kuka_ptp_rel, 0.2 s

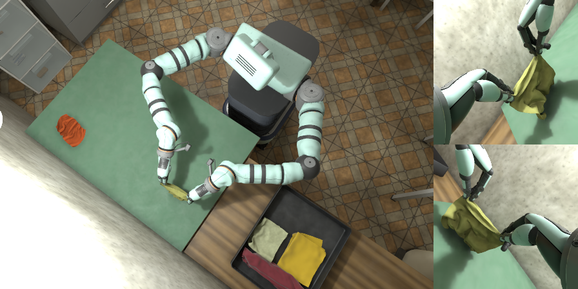R joints 114 55 -69 87 69 -61 68, 767 -65 109, 36 13 -92, 87 31 38, 0, tips 15 46 102, 17 52 106, 4 29 99. L joints 122 57 -83 87 71 -53 71, 766 63 108, 36 -13 -93, -87 31 -38, 0, tips 14 -37 105, 19 -46 106, 3 -40 105. Torso joints 39. Base. Camera 761 195 1245, -20 -15 -97, -57 82 -1

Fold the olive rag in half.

R: PTP_REL {A1 -1.41, A2 1.59, A3 0.05, A4 4.68, A5 -2.14, A6 -1.31, A7 3.83}
L: PTP_REL {A1 -1.08, A2 1.63, A3 0.16, A4 4.86, A5 -2.95, A6 -1.61, A7 4.49}
